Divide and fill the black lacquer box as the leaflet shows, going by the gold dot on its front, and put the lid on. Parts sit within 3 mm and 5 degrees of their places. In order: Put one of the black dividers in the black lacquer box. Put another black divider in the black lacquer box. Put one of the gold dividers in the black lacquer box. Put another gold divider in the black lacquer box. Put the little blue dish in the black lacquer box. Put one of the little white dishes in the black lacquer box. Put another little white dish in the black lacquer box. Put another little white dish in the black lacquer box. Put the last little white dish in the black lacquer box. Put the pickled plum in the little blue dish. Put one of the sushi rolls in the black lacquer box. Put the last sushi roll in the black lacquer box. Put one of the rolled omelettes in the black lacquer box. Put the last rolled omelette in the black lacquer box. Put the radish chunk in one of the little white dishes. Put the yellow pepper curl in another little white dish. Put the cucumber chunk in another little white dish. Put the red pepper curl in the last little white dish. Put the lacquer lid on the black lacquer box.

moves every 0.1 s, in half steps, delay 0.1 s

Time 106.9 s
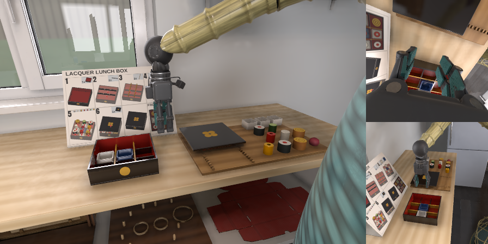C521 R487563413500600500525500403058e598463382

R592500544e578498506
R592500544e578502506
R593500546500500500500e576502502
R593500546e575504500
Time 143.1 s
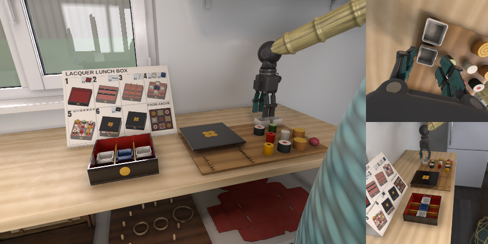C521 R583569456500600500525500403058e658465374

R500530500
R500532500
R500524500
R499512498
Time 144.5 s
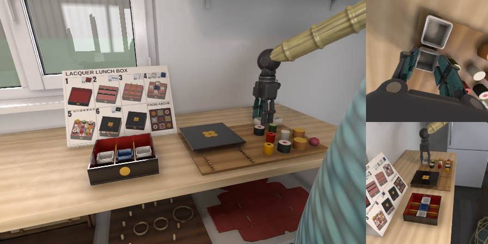C521 R583576456500600500525500403048e657467376

R497436499
R492434498500498500500
R484450495500494500500e499486489
R474472489498492501500
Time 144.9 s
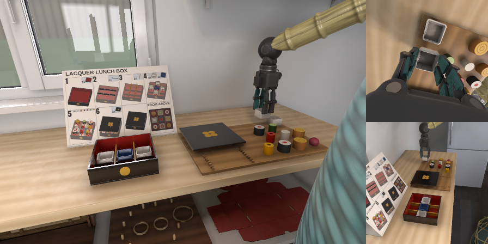C521 R582562456500600501527501404048e658462372

R452488483498484501500
R427492474500476500500e465494512
R410496467502470499500e457496517
R401498464500466500500e448496517
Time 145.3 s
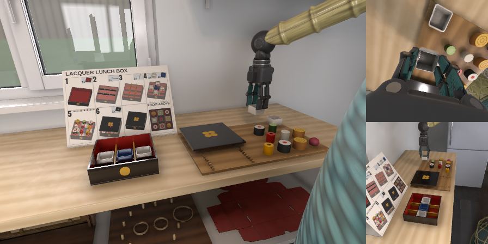C521 R572560452500600500538500407048e653461373

R400498463498466501500e446500518
R400498463500468500500e446502518
R399498464501468502500e443502517
R398498462499466503500e439504517
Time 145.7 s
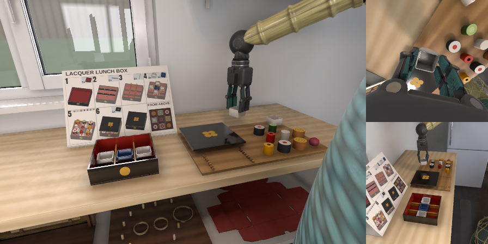C521 R547559443500600500562500422048e638461378

R400498463498466501500e438506515
R400500463500468500500e435508514
R399498464501468502500e435508514
R399496464501466502500e432510514
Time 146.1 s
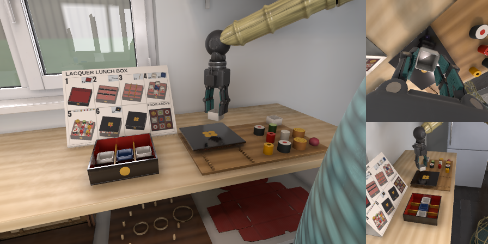C521 R528559436500600500578499438048e626462381

R400498463500466500500e429512511
R400500463500468500500e428514509
R400498463501468502500e427514508
R399498464499466503500e426518506
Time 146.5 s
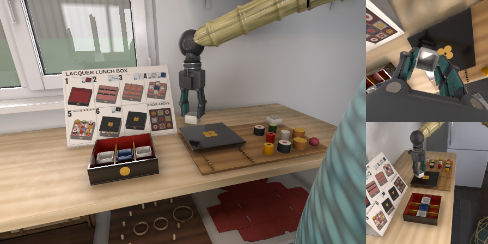C521 R502559427501600500593499463048e606465384

R400498463499466503500e422518503
R400498463500468500500e421520501
R400500463500470500500e419522498
R399502464501474502500e418522494
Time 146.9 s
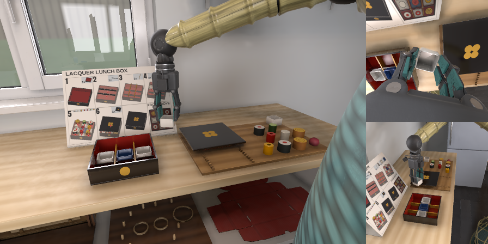C521 R483558420500600499599499485048e593469384

R399500464501474502500e416524491
R401502464501474502500e416526488
R410508467501472502500e423530487
R423512471501470502500e435530489
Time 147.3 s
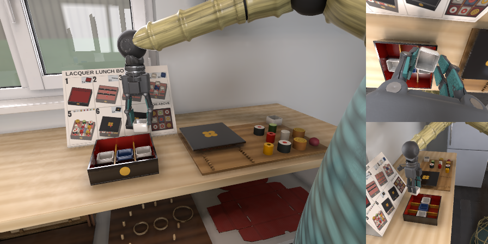C521 R458559411500600499600500509048e569476382

R450516479501476502500e457526496
R474516489501484502500
R491510496501492502500
hold
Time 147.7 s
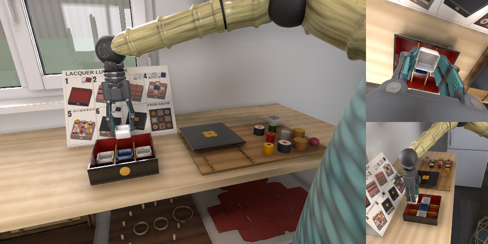C521 R448562407500600500597500524048e563480381

R500500500500500500500
hold
hold
hold
hold
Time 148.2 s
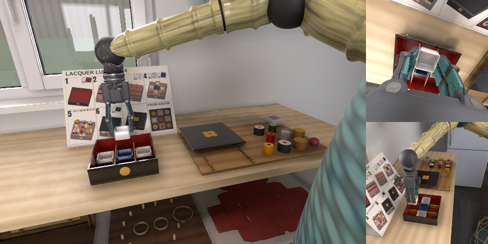C521 R448563407500600500597500525048e562480381

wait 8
R503520501
R503542501
R501556502e494526510
R500556500e495528512
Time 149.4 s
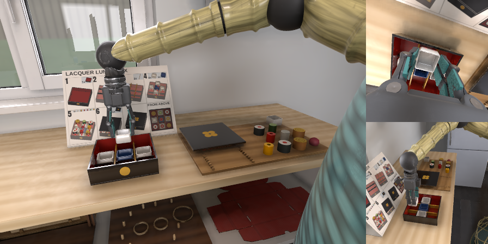C521 R448569408500600500597500525048e562484382

R501544497e496522509
R502528499
R502512499
R500504500500500500510
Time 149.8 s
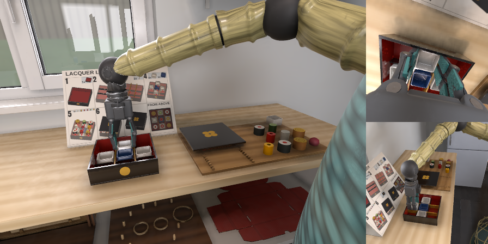C521 R448577407500600500597500525048e561487383

R500502500499500498506
hold
R500500500
hold
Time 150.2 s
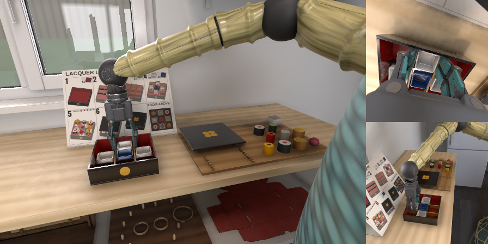C521 R448578407501600500597499525055e561487383

hold
R500478500
R500456500
R505442502e513476495
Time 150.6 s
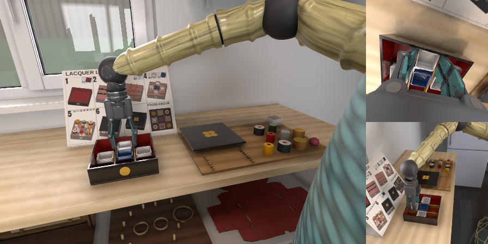C521 R448574408501600500597500525055e561486383

R514442504e521476498
R531458511e536476503
R551476518500500500503e550478509
R573490526e570480517
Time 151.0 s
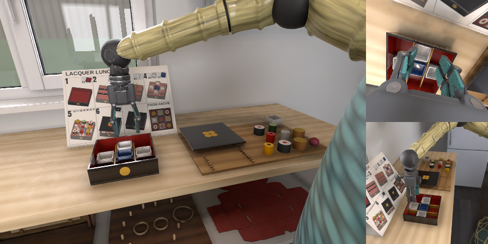C521 R453564409500600500597500525055e566480382

R592498532e584484521
R599500536e590486520
R598498534e588488516
R598498534e588488512
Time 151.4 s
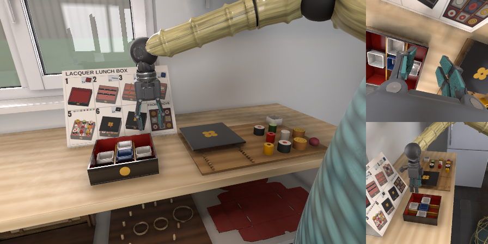C521 R476563417500600500597500525058e589476387

R598500534e587492510
R599500536e586496508
R597500536e584496505
R596500535e582498501
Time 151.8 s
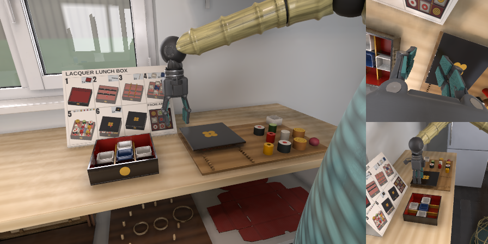C521 R498563425500600500597500525058e608474389

R598500534e583500498
R598500534e582500497
R598498534e581502495
R596498535e579504491
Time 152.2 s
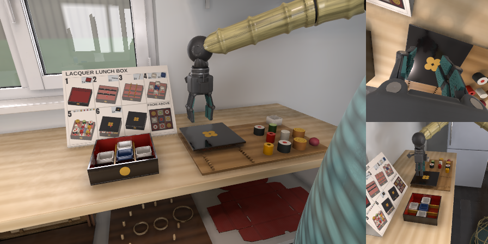C521 R517563432500600500597500525058e623474388

R599500536e577504488
R599500536e575506487
R598500534e572508486
R598500534e571510484
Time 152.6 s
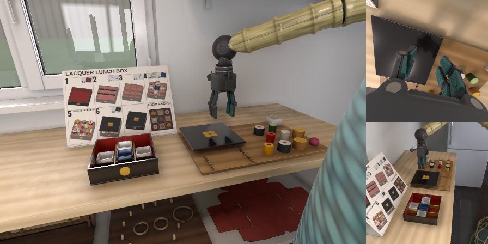C521 R542564440500600500597500525058e645476385

R596500535e568510484
R596500535e566512483
R596500535e565514481
R598500534e562514480
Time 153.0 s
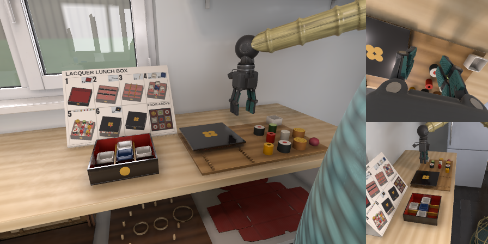C521 R561564447500600500597500525058e656478382

R598500534e557512479
R596502535500500500500e555516480
R593506534e551518481
R588512532e545518483
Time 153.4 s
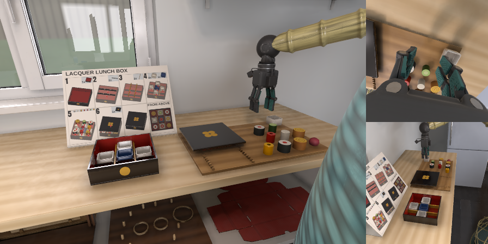C521 R586564456499600500597501525058e673483376

R578518526e536520487
R552520517
R525520509
R506512503
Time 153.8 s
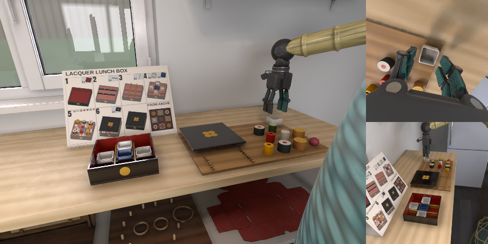C521 R598568460499600500597501525058e678486374

hold
hold
hold
hold
R497498499
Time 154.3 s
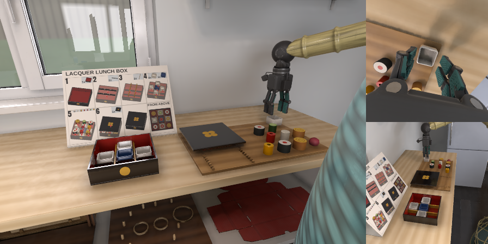C521 R598569460500600500597500525058e679486374

hold
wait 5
R499516498
R500532500
R501534502
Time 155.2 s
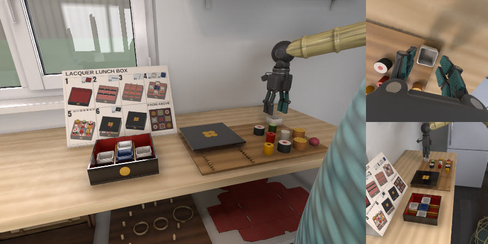C521 R598571460500600500597500525058e678487375

R500526500e501516506
R499514498
hold
hold
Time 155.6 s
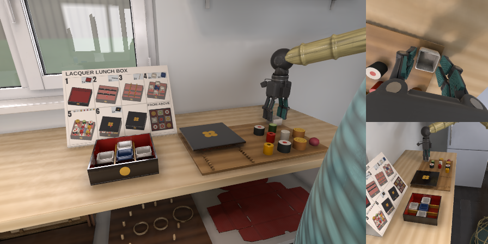C521 R598576460500600500597500525058e679489376

R499498498500500500486
hold
hold
R498500501
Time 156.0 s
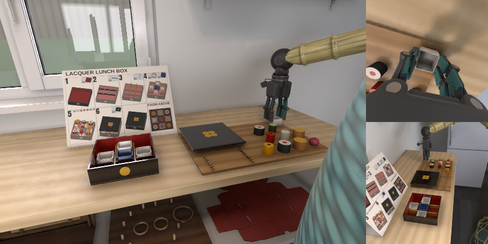C521 R598576460500600500597500525048e679489376

hold
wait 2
R500476500
R499452498
R495434496e500476491
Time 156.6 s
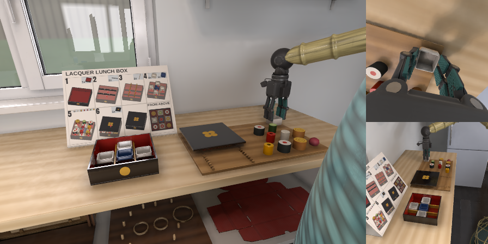C521 R598573460500600500597500525049e679487375

R487432493e496478493
R473450487
R457474475
R434486461
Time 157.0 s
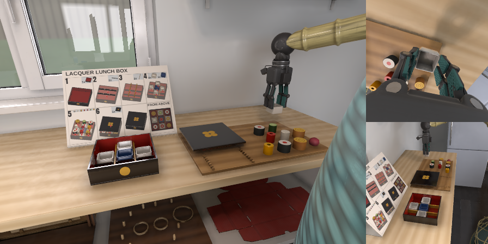C521 R595561459500600500597500525049e678483374

R414494451e465482512
R405498446e460486515
R407500445e456484515
R407498445e451480515
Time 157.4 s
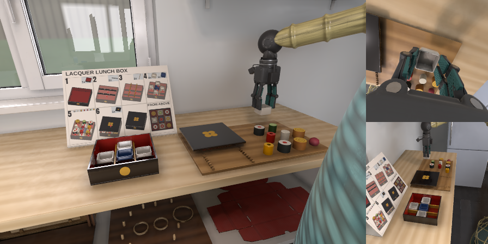C521 R575560447500600500597500525049e668477376

R407496445e448480517
R404498445e445482516
R407498445e442484515
R407498445e439482513
